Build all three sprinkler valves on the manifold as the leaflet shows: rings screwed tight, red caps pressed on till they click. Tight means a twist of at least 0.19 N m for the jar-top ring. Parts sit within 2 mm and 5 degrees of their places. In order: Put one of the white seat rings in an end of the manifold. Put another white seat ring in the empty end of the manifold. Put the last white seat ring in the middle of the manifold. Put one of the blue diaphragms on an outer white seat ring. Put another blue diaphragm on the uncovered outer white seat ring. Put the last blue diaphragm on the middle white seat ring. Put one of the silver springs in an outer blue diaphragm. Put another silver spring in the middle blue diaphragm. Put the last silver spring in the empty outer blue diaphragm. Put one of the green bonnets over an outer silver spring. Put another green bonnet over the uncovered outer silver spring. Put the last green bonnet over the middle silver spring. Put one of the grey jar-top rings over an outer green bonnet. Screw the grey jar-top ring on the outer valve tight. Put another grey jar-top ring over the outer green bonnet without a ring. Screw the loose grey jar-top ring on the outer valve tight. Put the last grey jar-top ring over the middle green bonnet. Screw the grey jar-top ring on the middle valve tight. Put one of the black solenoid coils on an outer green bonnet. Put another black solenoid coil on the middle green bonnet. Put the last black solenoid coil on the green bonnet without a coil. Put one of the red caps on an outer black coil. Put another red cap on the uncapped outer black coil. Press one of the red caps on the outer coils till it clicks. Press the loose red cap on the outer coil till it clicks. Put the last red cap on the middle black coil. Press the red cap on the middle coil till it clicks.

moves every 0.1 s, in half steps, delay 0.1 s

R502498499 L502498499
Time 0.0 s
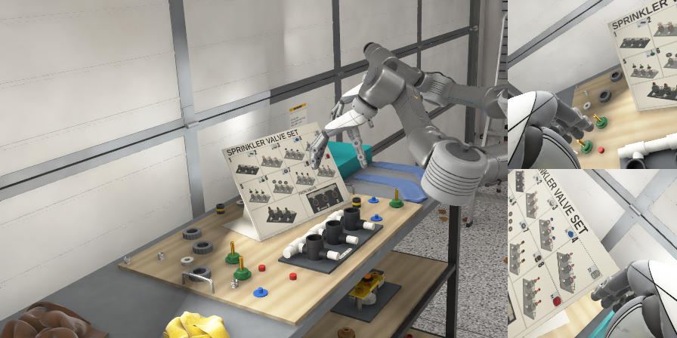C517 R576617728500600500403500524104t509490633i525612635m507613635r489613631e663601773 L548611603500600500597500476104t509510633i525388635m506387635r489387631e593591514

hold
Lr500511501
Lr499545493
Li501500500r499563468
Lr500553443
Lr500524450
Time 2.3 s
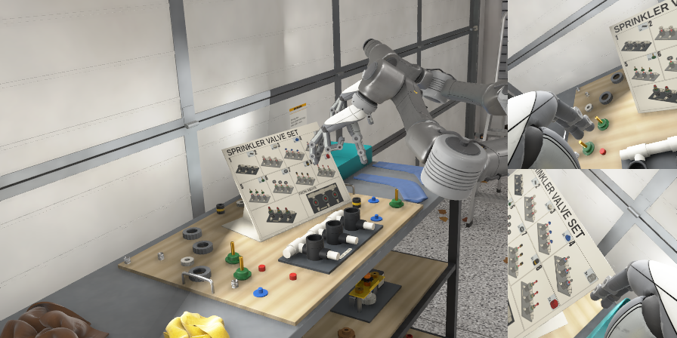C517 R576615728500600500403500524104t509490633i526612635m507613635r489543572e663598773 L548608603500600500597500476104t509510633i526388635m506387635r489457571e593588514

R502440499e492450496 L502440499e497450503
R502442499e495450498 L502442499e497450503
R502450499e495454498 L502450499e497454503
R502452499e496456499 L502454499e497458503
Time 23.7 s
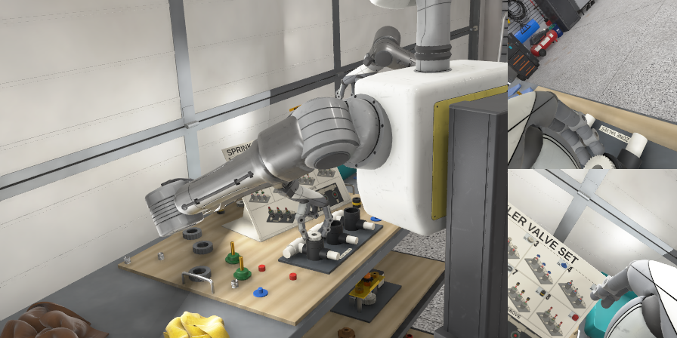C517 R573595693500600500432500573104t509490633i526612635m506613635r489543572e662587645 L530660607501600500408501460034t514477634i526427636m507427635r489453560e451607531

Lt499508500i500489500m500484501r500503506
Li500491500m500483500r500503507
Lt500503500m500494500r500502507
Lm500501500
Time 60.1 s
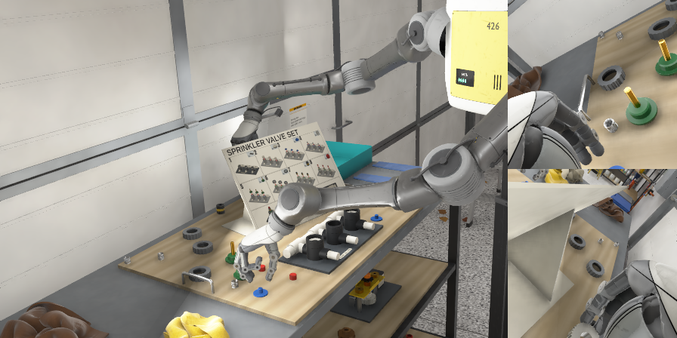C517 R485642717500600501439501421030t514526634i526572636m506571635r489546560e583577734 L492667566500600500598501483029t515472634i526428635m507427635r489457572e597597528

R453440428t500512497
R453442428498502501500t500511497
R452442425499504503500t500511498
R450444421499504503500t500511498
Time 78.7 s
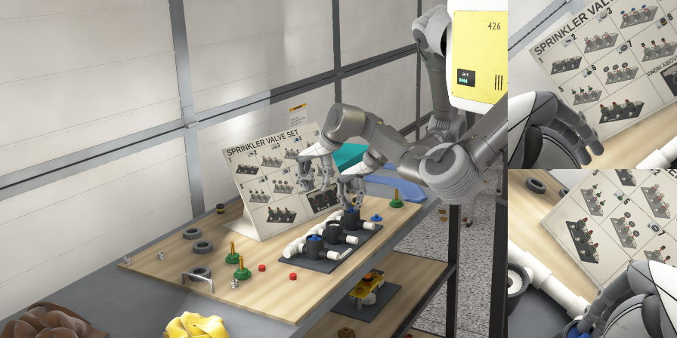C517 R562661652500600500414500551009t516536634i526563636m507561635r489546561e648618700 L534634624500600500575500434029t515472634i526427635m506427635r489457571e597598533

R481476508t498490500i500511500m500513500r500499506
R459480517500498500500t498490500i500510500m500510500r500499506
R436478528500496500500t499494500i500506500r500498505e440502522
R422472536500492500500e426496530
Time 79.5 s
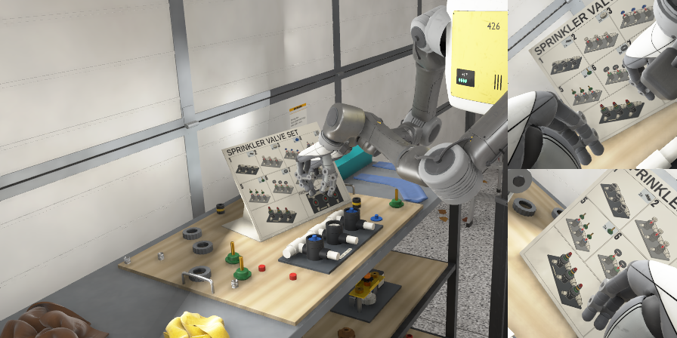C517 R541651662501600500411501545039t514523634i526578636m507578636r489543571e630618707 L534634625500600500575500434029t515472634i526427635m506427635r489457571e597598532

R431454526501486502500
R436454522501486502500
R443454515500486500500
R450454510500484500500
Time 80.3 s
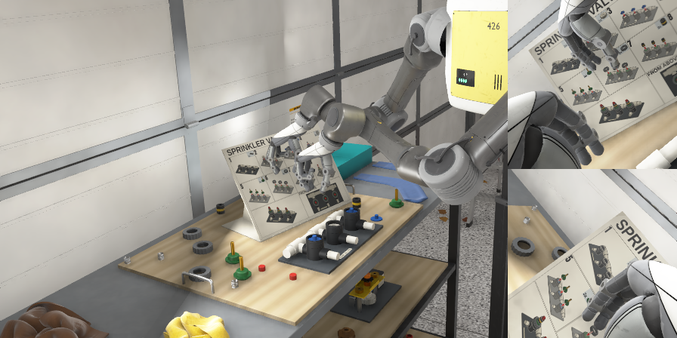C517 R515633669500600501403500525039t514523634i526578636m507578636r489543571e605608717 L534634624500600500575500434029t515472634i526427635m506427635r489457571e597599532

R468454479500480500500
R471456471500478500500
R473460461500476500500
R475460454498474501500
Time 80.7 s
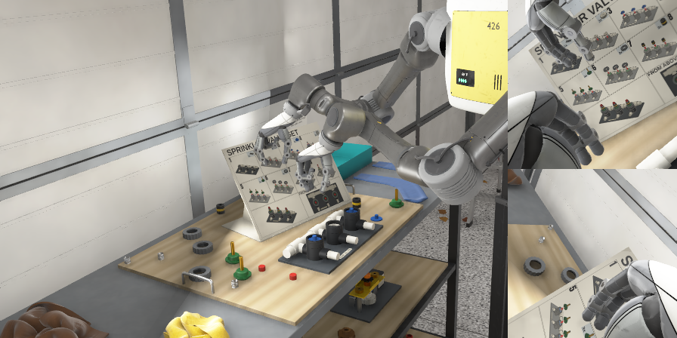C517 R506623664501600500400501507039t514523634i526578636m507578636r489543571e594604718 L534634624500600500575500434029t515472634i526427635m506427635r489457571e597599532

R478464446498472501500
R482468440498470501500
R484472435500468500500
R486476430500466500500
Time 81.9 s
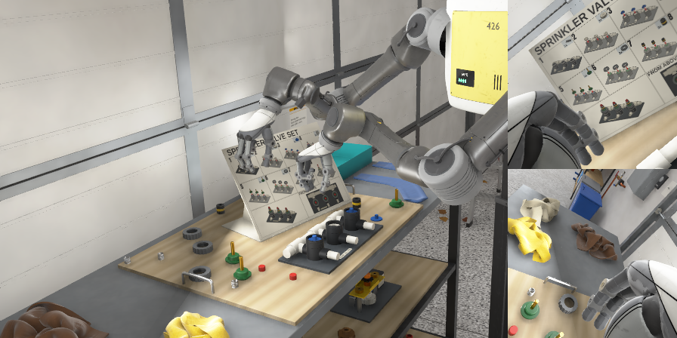C517 R495614620501600501419501442039t514523634i526578636m507578636r489543571e563596703 L534634624500600500575500434029t515472634i526427635m506427635r489457571e597599532

R501502482
R501500493498498501500
hold
hold
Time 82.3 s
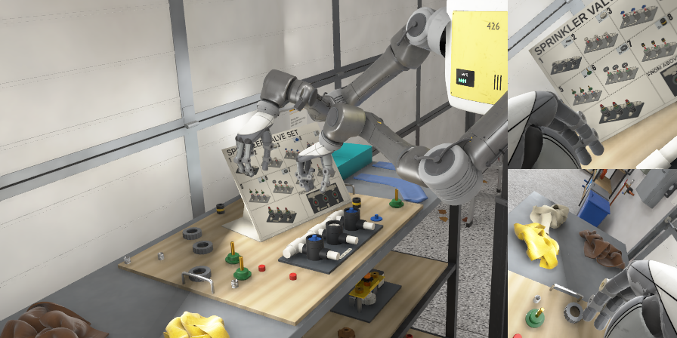C517 R494615617500600500421500438039t514523634i526578636m507578636r489543571e561596700 L534634624500600500575500434029t515472634i526427635m506427635r489457571e597599532

hold
B501502497
B502506490
B504512482
B506516474
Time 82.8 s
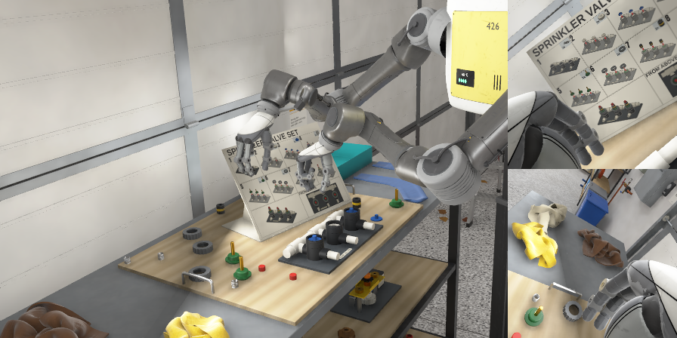C517 R495615619500600500420500440039t514523634i526578636m507578636r489543571e562596700 L534634625500600500574500433029t515472634i526427635m506427635r489457571e596599532

R505496496 B508521467
B509525460
B511530453
B513533447
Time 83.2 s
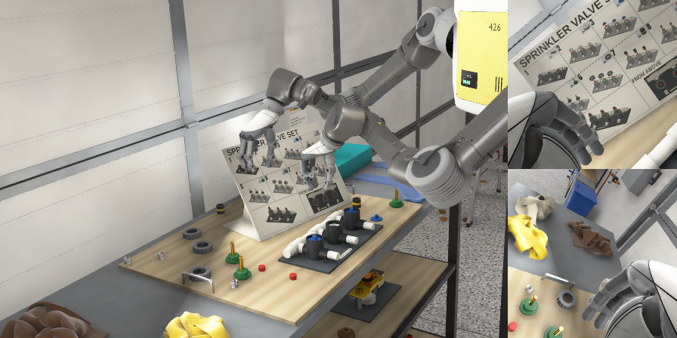C517 R497615624500600500415500447039t514523634i526578636m507578636r489543571e572596700 L537634628500600500568500427029t515472634i526427635m506427635r489457571e590599529

B514537441
B516540435
B517544430
B519546426
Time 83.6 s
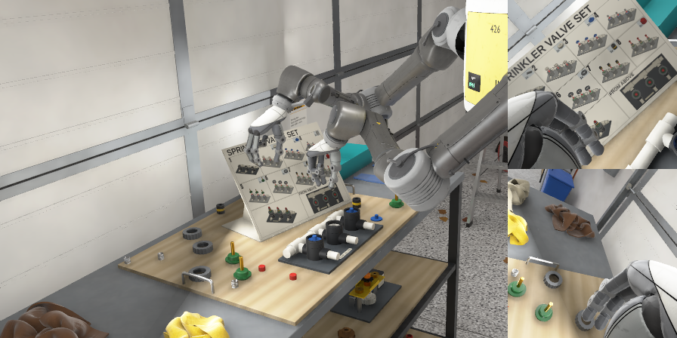C517 R503615638500600500407500464039t514523634i526578636m507578636r489543571e589596698 L543634633500600500553500415029t515472634i526427635m506427635r489457571e578599527

B520548422
B521550419
B521552416
B522553414
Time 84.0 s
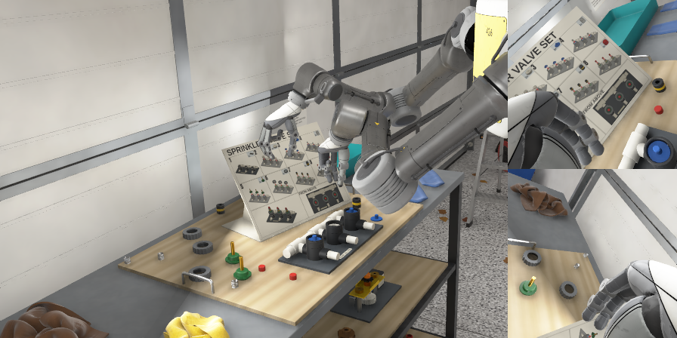C517 R513615651500600500401500486039t514523634i526578636m507578636r489543571e610596691 L551634638500600500532500405029t515472634i526427635m506427635r489457571e561599526

B522554413
B523554412
B523554412
B522554413
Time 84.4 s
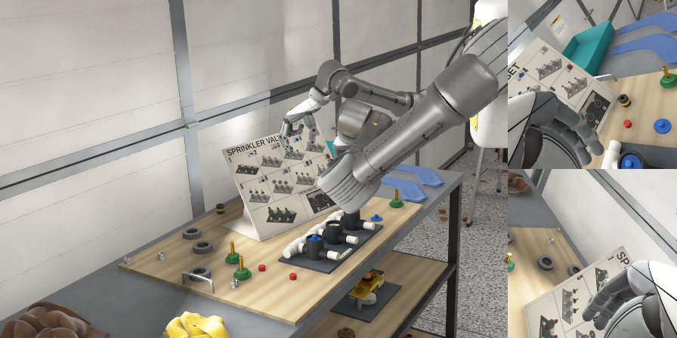C517 R528615663500600500401500512039t514523634i526578636m507578636r489543571e632596677 L562634641500600500507500400029t515472634i526427635m506427635r489457571e543599530

B521553415
B521551417
B521550420
B520548423
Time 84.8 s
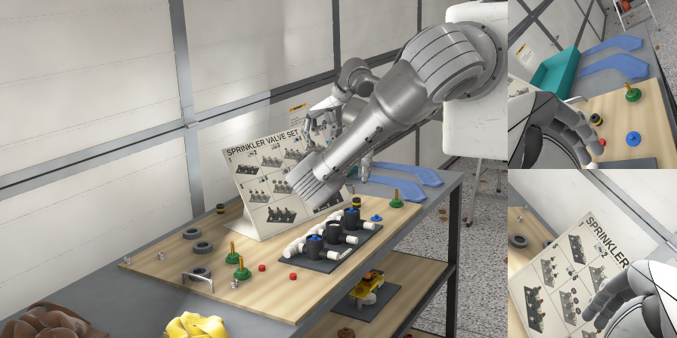C517 R545615671500600500407500536039t514523634i526578636m507578636r489543571e649596659 L572634641500600500483500402029t515472634i526427635m506427635r489457571e527598538

B518545427
B517542432
L502498498 B516539438
B514535443
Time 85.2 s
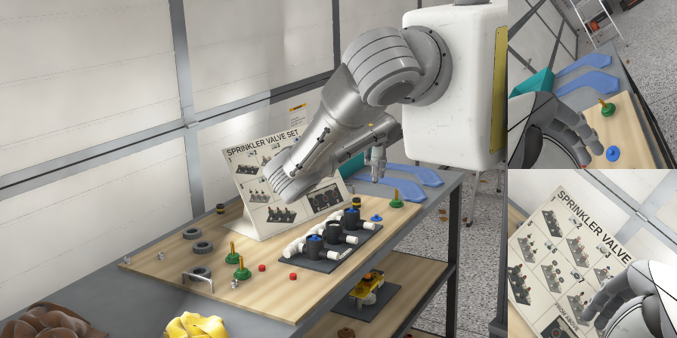C517 R560615674500600500416500554039t514523634i526578636m507578636r489543571e660596640 L580634639500600500463500407029t515472634i526427635m506427635r489457571e515598548

B512531449
B510528456
B509524462
B507519469
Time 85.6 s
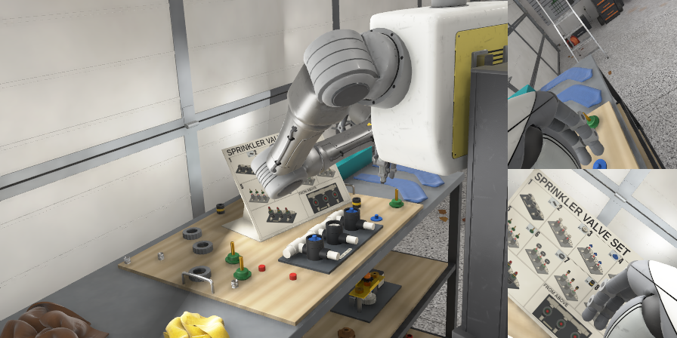C517 R570615674500600500424500564039t514523634i526578636m507578636r489543571e665596626 L585634637500600500451500413029t515472634i526427635m506427635r489457571e508598557

B505514477
B503510485
B502505493
hold
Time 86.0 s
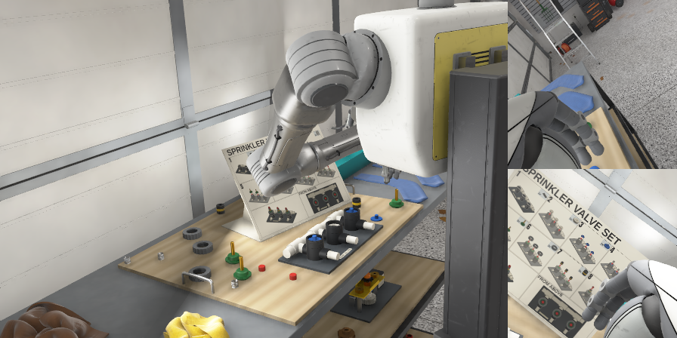C517 R575615674500600500429500570039t514523634i526578636m507578636r489543571e667596619 L588634636500600500445500417029t515472634i526427635m506427635r489457571e505598561

hold
hold
R499504496e497506503 L499504496e501506502
R497518497e496520501 L497518497e501520502
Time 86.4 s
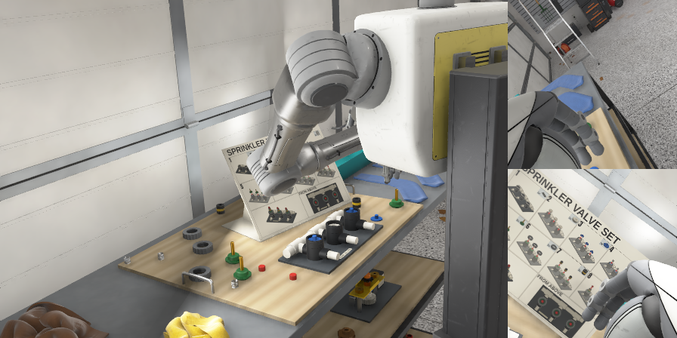C517 R575615674500600500429500570039t514523634i526578636m507578636r489543571e667596618 L588634636500600500445500417029t515472634i526427635m506427635r489457571e505599561

R499534496e498536501 L497536497e502534501
R499546498e499544498 L499548498e502542499
R499550498e499546498 L501550498e502544499
R499546498e498546499 L501546498e502544499
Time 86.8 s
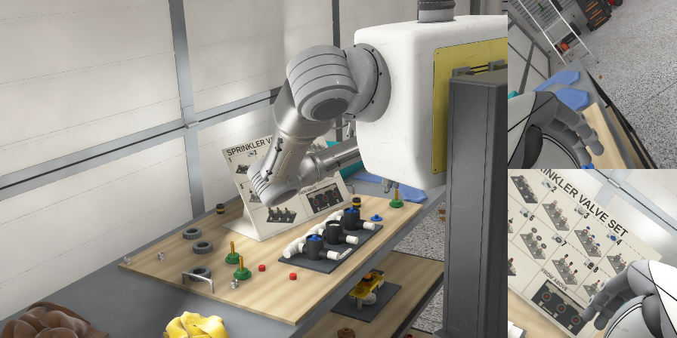C517 R575623674500600500429500570039t514523634i526578636m507578636r489543571e667602618 L588642636500600500445500417029t515472634i526427635m506427635r489457571e505605561

R499538496e498542501 L499538496e501542502
R499524496e498536507 L499526496e500536506
R499508496
hold
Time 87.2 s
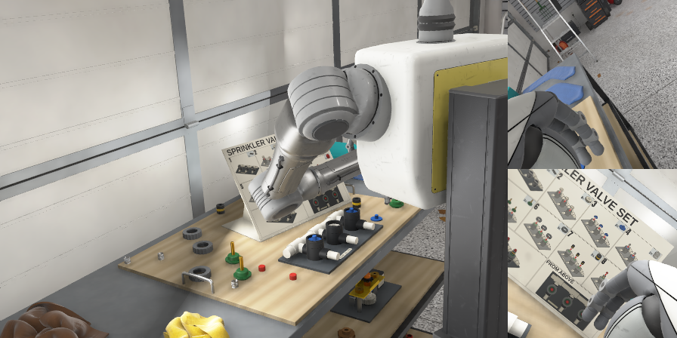C517 R575631674500600500429500570039t514523634i526578636m507578636r489543571e667611618 L588650636500600500445500417029t515472634i526427635m506427635r489457571e505614561

hold
hold
hold
R499500498 E504499
E523498
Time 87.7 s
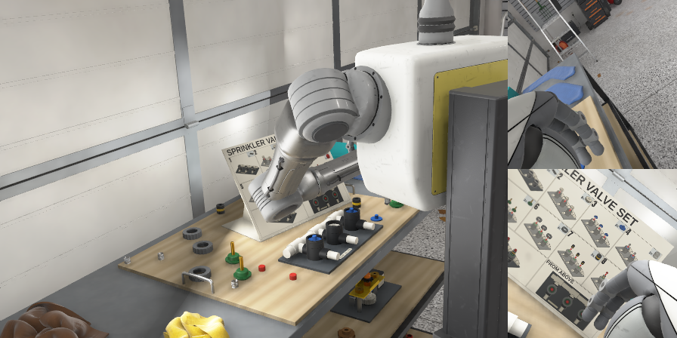C517 R575631674500600500429500570039t514523634i526578636m507578636r489543571e667612619 L588649636500600500445500417029t515472634i526427635m506427635r489457571e505614561

E554495
E588492
E611489
E616489
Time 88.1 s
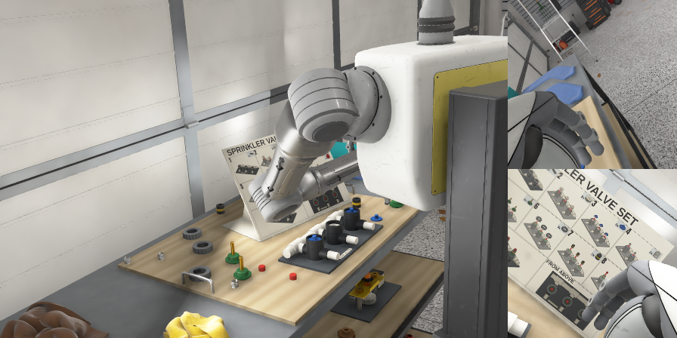C517 R575631674500600500429500570039t514523634i526578636m507578636r489543571e667612619 L588650636500600500445500417029t515472634i526427635m506427635r489457571e505614561

E600490
E568494
hold
L499498497
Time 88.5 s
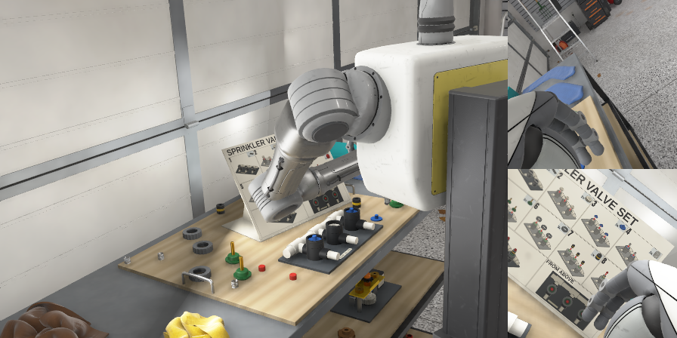C517 R575631674500600500429500570039t514523634i526578636m507578636r489543571e667612619 L588650636500600500445500417029t515472634i526427635m506427635r489457571e505614561

hold
hold
hold
hold
R502508494500496500500t500502500i500498500m500498500 L484498496t500502500i500498500m500497500
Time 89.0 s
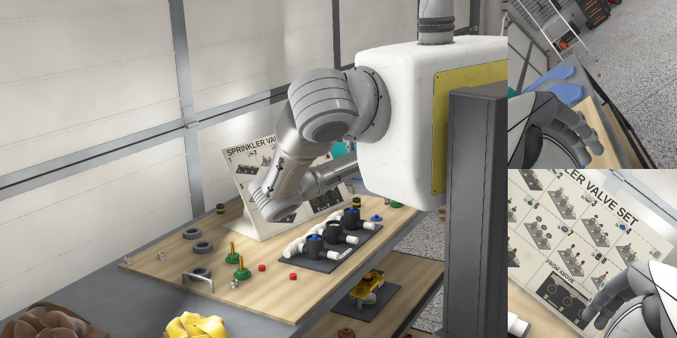C517 R575631674500600500429500570039t514523634i526578636m507578636r489543571e667612619 L588650636500600500445500417029t515472634i526427635m506427635r489457571e505614561

R508520492500492500500t501506500i500495500m500495500 L467498495500498500500t499505500i500495500m500494500
R511538489500484500500t500505499i500498499m500498499r500500499 L442498493
R515556489500476500500t501509498i500496499m500496499r500500497 L419502492500496500500
R518574488500468500500t500500499i500500501m500499500r499500500 L400506490500494500500
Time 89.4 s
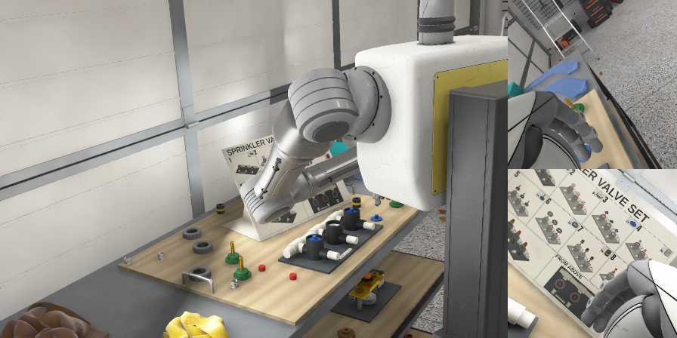C517 R577637673500600500423500564031t515528634i526575635m507575635r489543571e669612617 L579649635500600500446500416038t514476634i526422635m506422635r489457571e500615559

R523586488502464501500t500502500i500498500m500498500r500500501 L389508490500494500500
R523588486502462501500t500504499i500497499m500497499r500501498 L385508488500494500500
R521586485500462500500t499497501i500499500m500500501r500500501 L385508488500494500500
R518572488500468500500t500501500i500498500m500499500r501500500 L385508490500494500500
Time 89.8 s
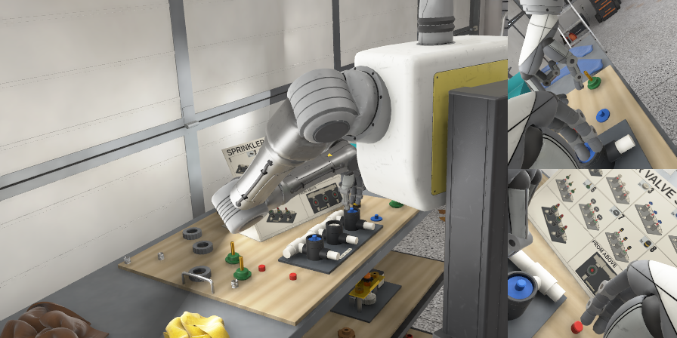C517 R581655671500600500409500541023t516532633i526572635m507572634r489544569e676612612 L557651633500600501450501414039t514477634i526422635m506421635r489457571e485615550

R515560491500476500500t499497501i500501501m500501501r500500502 L385510490500492500500
R509542493500484500500r500500501 L385510490497492501500
R507526494500490500500 L385510488499492502500e438474456
R503510497 L385510488500492500500e441474455
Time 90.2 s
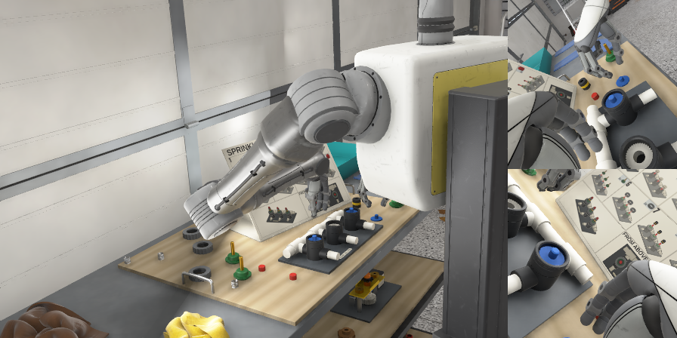C517 R584667669500600500403500526027t515529634i526572636m507573636r489544571e678612611 L533654632500600500454500411039t514477634i526422635m506421635r489457571e471613540

L384510487500492500500
R499498497 L385510490500492500500
L385510490500492500500
L385510490500492500500
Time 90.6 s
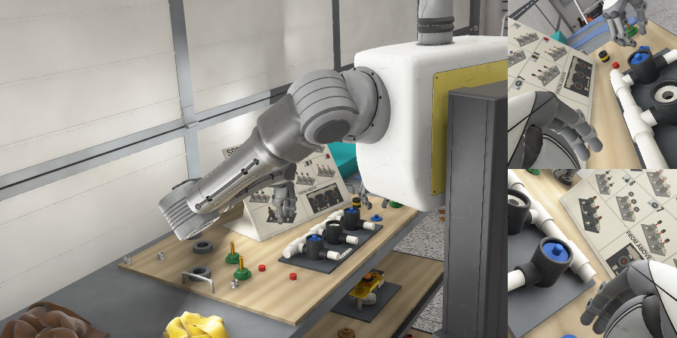C517 R584668669500600500403500525027t515529634i526573636m507573636r489543571e678612611 L508656630500600500459500409039t514477634i526422635m506421635r489457571e459608529

L385512488500492500500
L385512488500492500500
L385512488500492500500
L385510488500492500500
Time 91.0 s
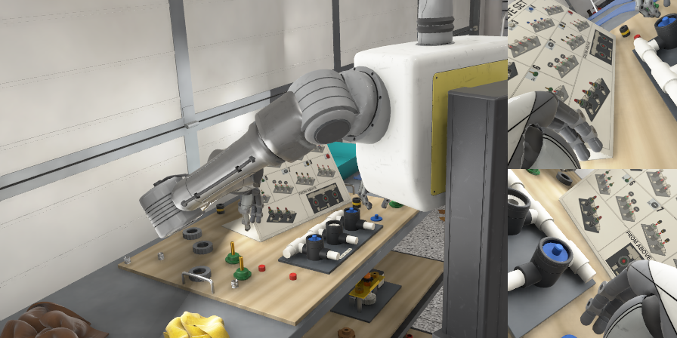C517 R584668669500600500403500525027t515529634i526573636m507573636r489543571e678612611 L485659628501600500464500407039t514477634i526422635m506421635r489457571e451602521

L385510490499492502500
L385510490499494502500
L387512491502494501500
L385512488502492501500
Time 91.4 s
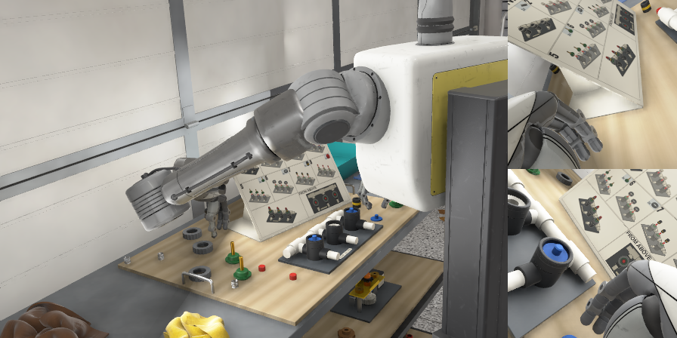C517 R584668669500600500403500525027t515529634i526573636m507573636r489543571e678612611 L460662627500600500469500405039t514477634i526422635m506421635r489457571e446596517

L387512489500492500500
L387512489500494500500
L391512491499494502500
L404510492499494502500
